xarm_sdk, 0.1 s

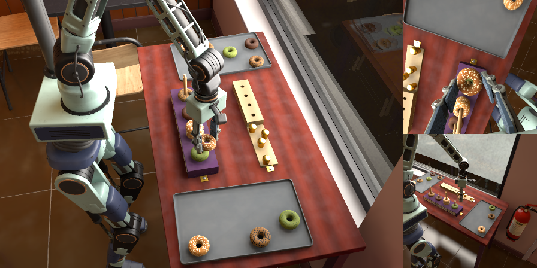R 392 -141 176, 0 -1 -100, -76 -65 0, 51. Base. Camera 359 -908 1113, 2 64 -76, 100 -4 -1
arm.set_servo_cartesian([391.5, -141.0, 175.7, 179.8, -0.3, -49.5])
arm.set_gripper_position(316)
base.move(0.0, 0.0, 0.0)

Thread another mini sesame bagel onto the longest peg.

arm.set_servo_cartesian([379.7, -91.0, 196.3, 179.7, 0.2, -49.5])
arm.set_gripper_position(313)
base.move(0.0, -0.2, 0.0)
